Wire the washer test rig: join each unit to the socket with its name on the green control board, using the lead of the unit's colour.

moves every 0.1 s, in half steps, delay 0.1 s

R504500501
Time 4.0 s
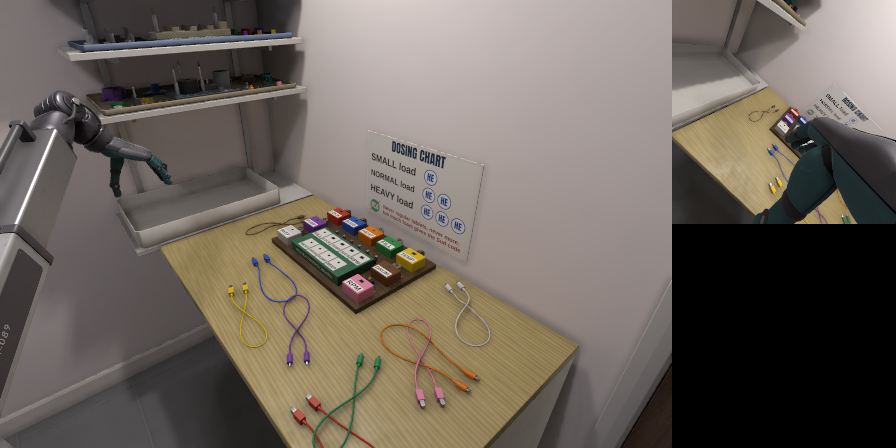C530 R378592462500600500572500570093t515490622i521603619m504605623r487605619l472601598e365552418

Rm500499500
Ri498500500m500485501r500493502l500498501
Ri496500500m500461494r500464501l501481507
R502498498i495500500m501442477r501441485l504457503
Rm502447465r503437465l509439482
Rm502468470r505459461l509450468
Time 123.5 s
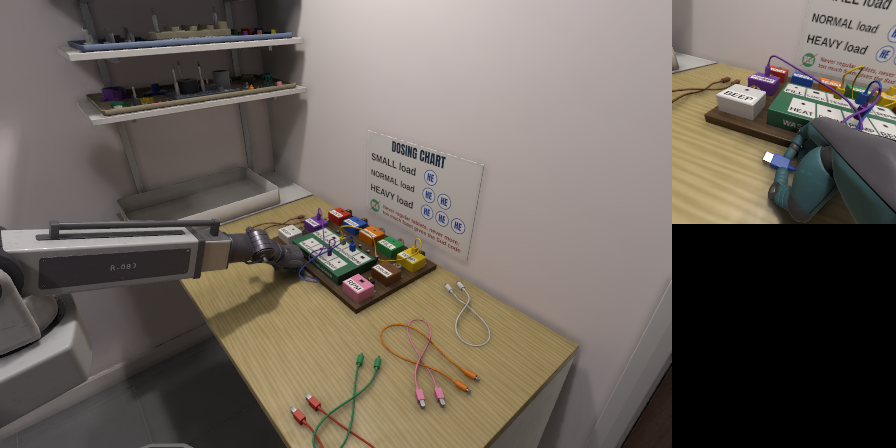C530 R458675488475589538584500554000t518535604i519560603m507532579r492529572l484531563e431624436

R502478500m500499496r500499496
R502468500i504480486m500500496r500499496l500500498
R502462500r500499496l500501498
R500468500
R502478500m500501498r500500497l500501499
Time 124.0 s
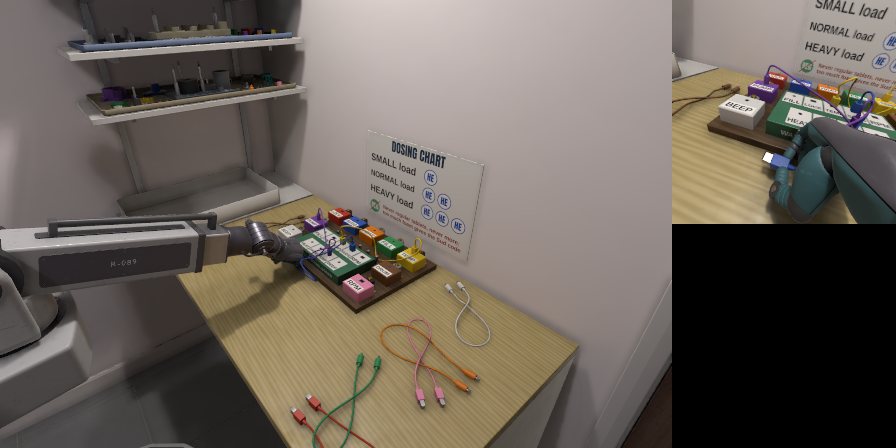C530 R458668488475589538584500554000t518536604i519560603m507532573r492528567l483530558e431618436

R502488500
hold
hold
Rm500500499r500501498
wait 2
R502484500t504528477i506474477
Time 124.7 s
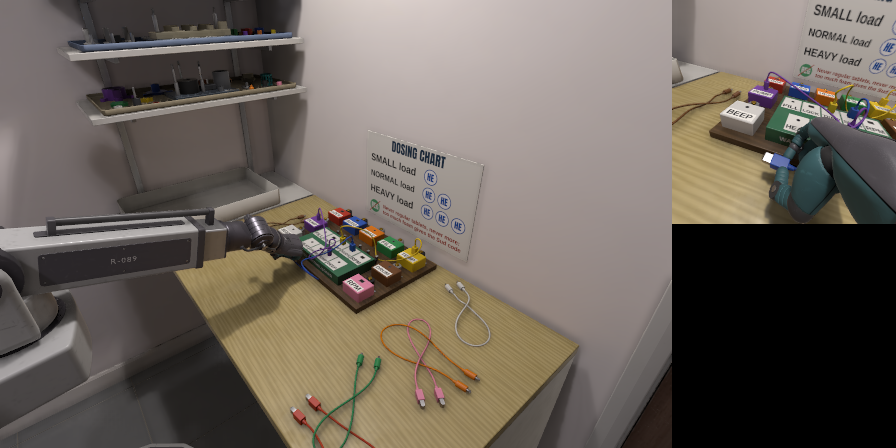C530 R458665488475589538584500554000t518536604i519560603m507532570r492528564l483531557e431616436

R503464503498498500500t504530474i507472474
R508436508497496495500t504531473i507472473
R516414512498492491500
R521400517499488487500l501500500
R524394520497486485500t505530473i508471472
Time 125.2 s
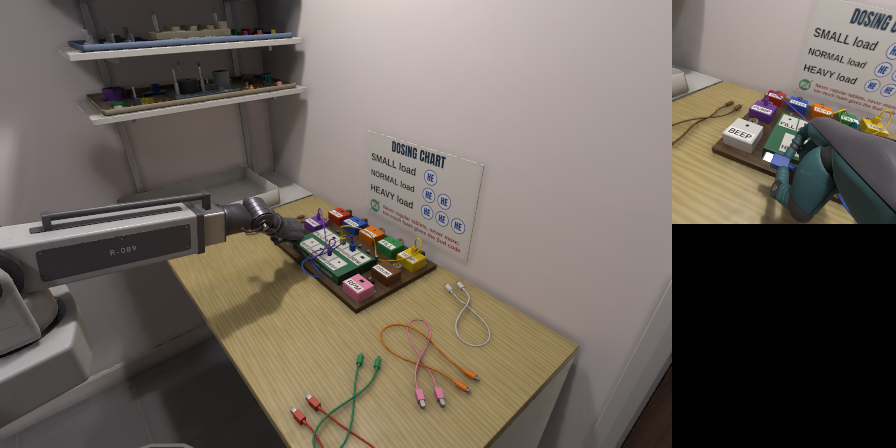C530 R460650490478591536582497558000t518537604i519561604m507532570r492529564l483531557e432605437

R524392522495486485500
R524390522497486485500
R526390522497486485500
R526396522495484485500
R528400523496484483500
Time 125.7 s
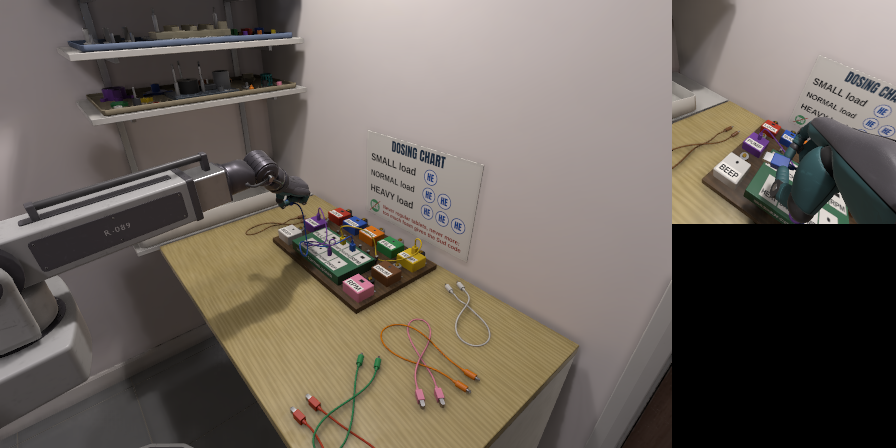C530 R466621495487595529572489568000t518537604i519561604m507532570r493529564l483531556e436582442

R531406526496482481500
R535420528495480478500
R536438531495478476500
R538458533495478476500
R538480533495478476500
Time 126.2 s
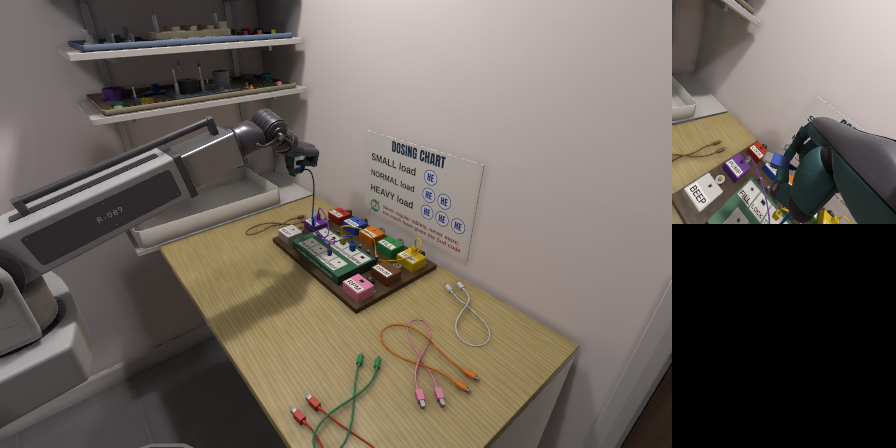C530 R475600502501597523556481581000t518537604i519561604m507532570r493529564l483531556e443564449

R538496533494476474500
R538508533494476474500
R539518534494476474500
R539526534494476474500
R538532531496476474500
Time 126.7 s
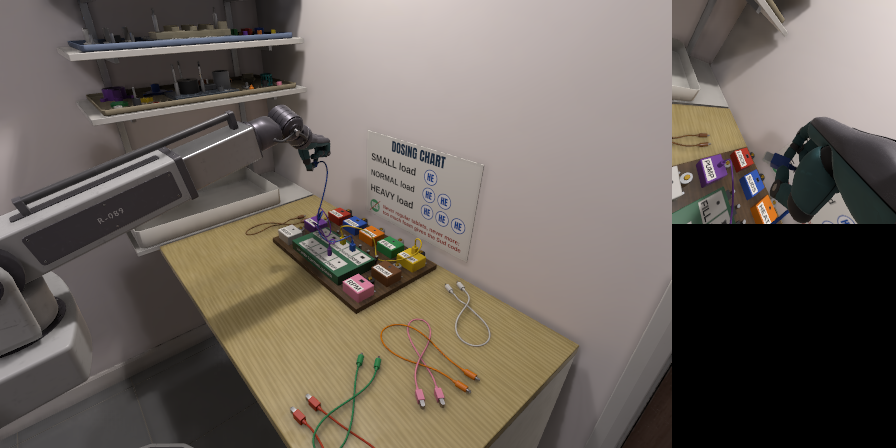C530 R485601511519597518532476592000t518537604i519561604m507532570r493529564l483531556e452563458

R538534533496476474500
R538540531494478474500
R538544531494476474500
R538548531494476474500
R538550531494476474500
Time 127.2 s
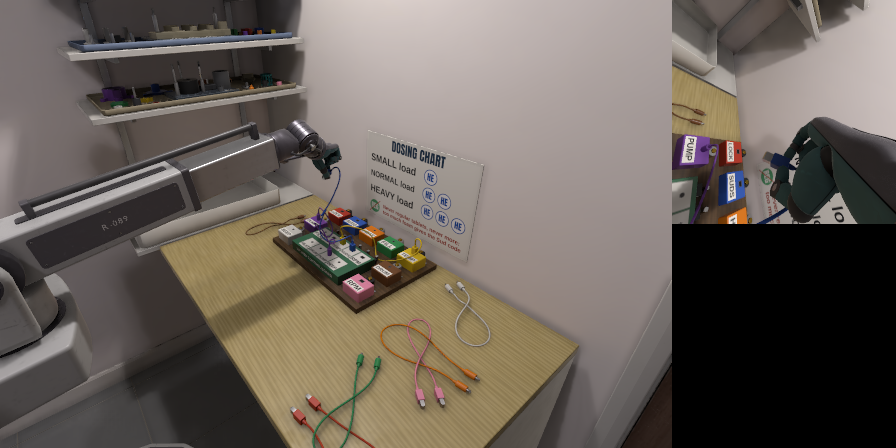C530 R496611519537591519506478597000t518537604i519561604m507532570r493529564l483531556e460572465

R538554531494476474500
R538554531494476474500
R538554531494478474500
R538554529494476474500
R540554530494476474500
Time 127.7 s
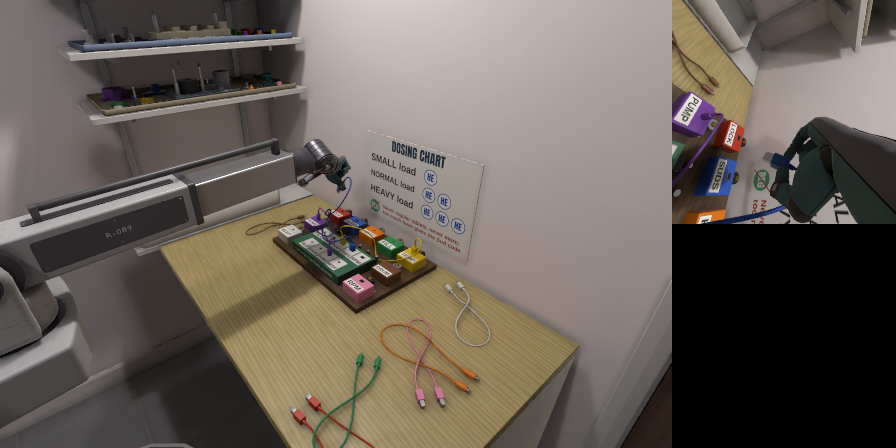C530 R506625528553582523480486597000t518537604i519561604m507532570r493529564l483531556e469585473

R540556530494476474500
R538556531494476474500
R536558529494476474500
R533556526495480478500
R528556521496484483500
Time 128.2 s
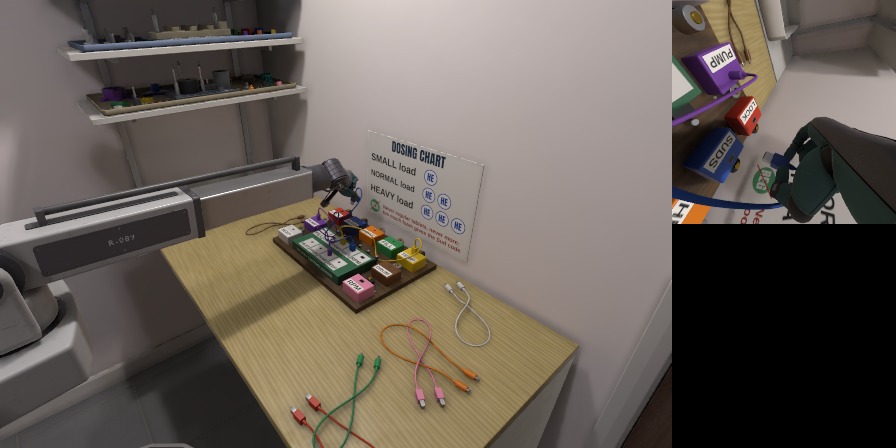C530 R517640536565570531458499591000t518537604i519561604m507532570r493529564l483531556e479599480

R518552512498490489500
R507546504499494494500
R502532500
R500520500
R500508500
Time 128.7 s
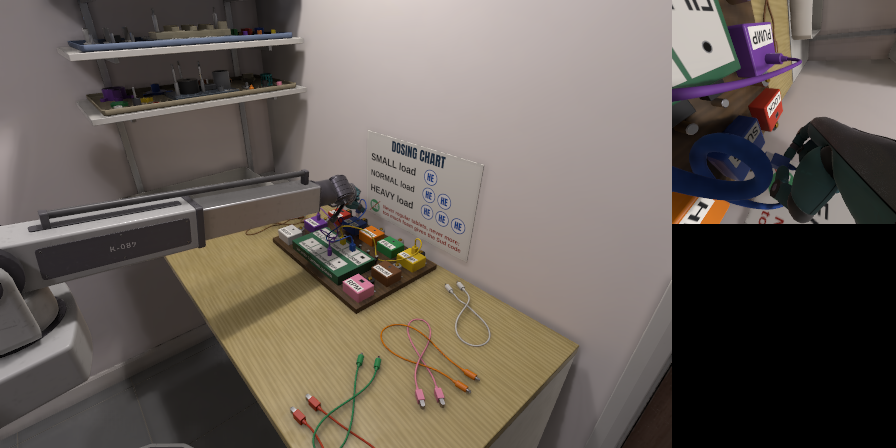C530 R520651538568565534452504588000t518537604i519561604m507532570r493529564l483531556e483611482

hold
R502500500
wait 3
R500502498
R503506497498500500500
R503508497496500499500
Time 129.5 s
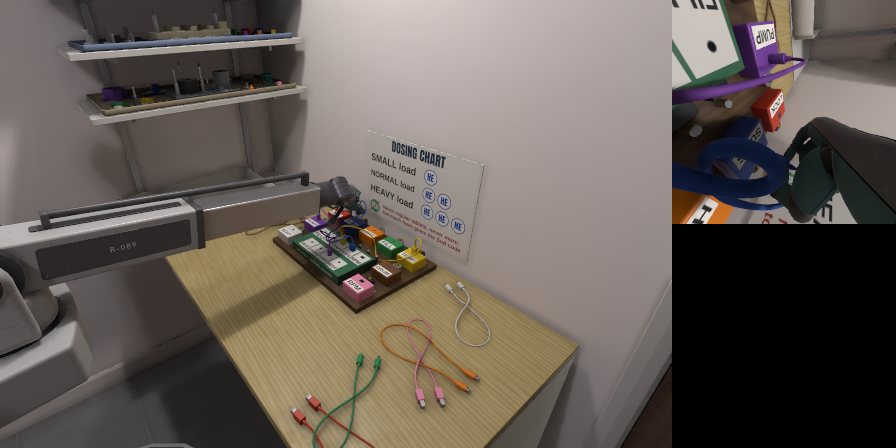C530 R520652538568565534452504588000t518537604i519561604m507532570r493529564l483531556e483612482

R503510497
R502512498498500500500
R502512498
R498510498
R497506497
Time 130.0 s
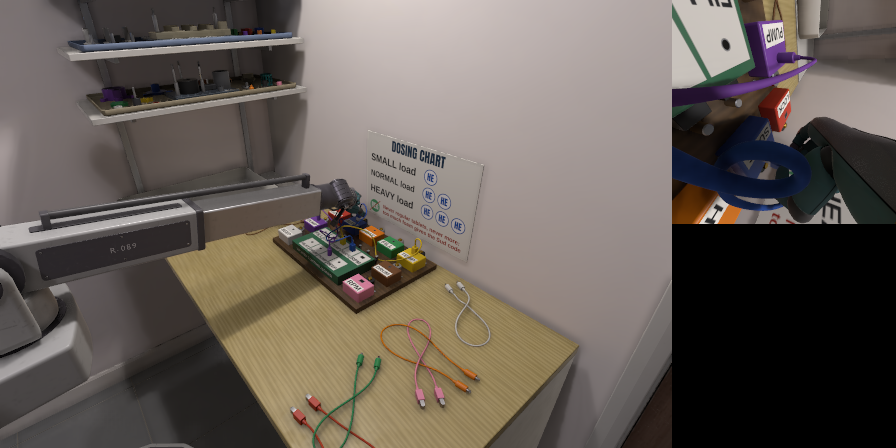C530 R520655538568566533452506588000t518537604i519561604m507532570r493529564l483531556e483614482

R493506494
R494506492
R495506495
R497508497
R498508498
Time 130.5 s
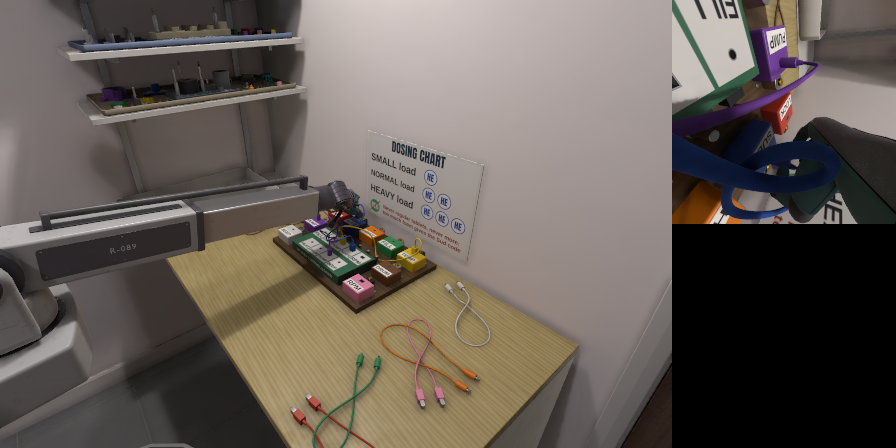C530 R519655537568565533452506588000t518537604i518562604m507532570r493529564l483531556e482615481

hold
hold
R498506498
R497510495
R497514495
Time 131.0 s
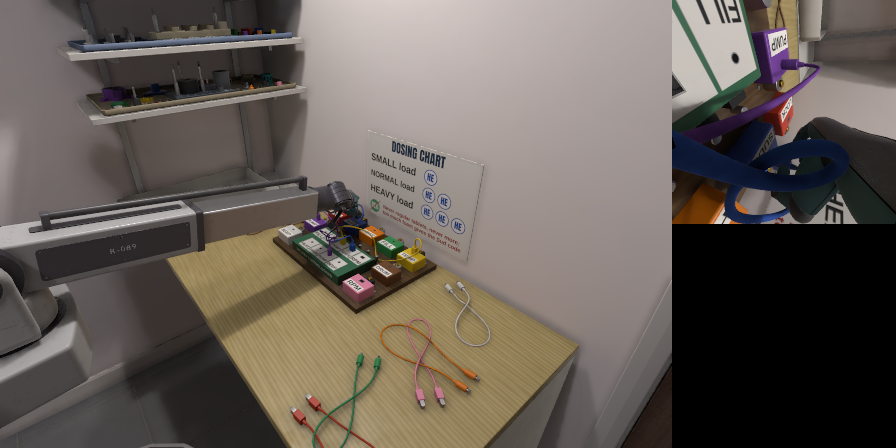C530 R518656537568565533452506588000t517538604i519562603m507532570r493529564l483531556e481615481

R500518498
R502520500
R502522500
R504526501
R504526501
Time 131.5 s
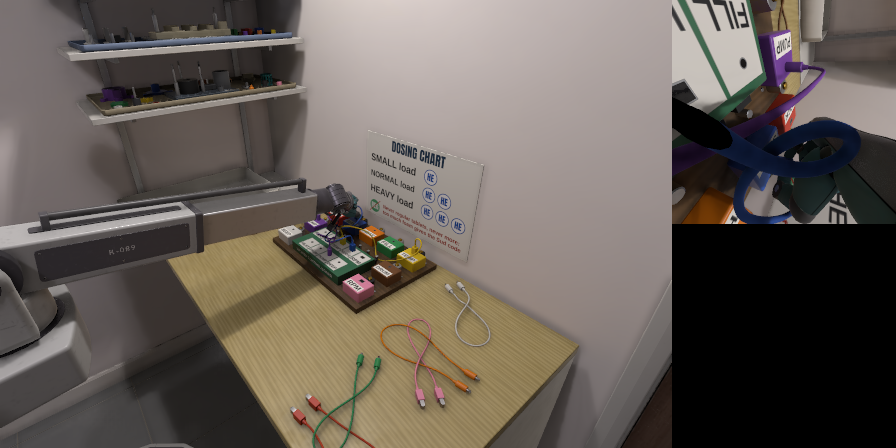C530 R518657536568565533452506588000t515538603i519562603m507532570r493529564l483531556e481617481

R504524501
R504520501
R504514501
R503510503
hold
hold
